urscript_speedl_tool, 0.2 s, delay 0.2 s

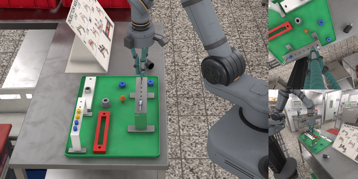R 1 929 1240, -1 100 1, -28 -1 96, 13. Camera 1090, -2 63 77, 100 3 0

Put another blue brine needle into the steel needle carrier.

speedl(in_tool([0.000, 0.000, 0.070, 0.00, 0.00, 0.00]), a=5)
rq_move(237)
